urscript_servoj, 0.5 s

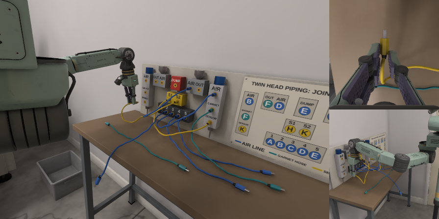R joints -79 95 76 88 -94 -93 -11, 727 310 126, 20 -1 -98, 0 -100 1, 14. Torso joints 617. Base. Camera 166 -353 353, 76 58 -29, 63 -77 8
servoj([-1.3730, 1.6662, 1.3305, 1.5406, -1.6350, -1.6159, -0.1897])
rq_move(226)
set_torso([0.617])
set_base([0.000, 0.000, 0.0000])

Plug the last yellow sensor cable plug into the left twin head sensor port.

servoj([-1.3321, 1.6561, 1.3429, 1.4973, -1.6077, -1.5994, -0.1786])
rq_move(254)
set_base([0.000, 0.000, 0.0001])
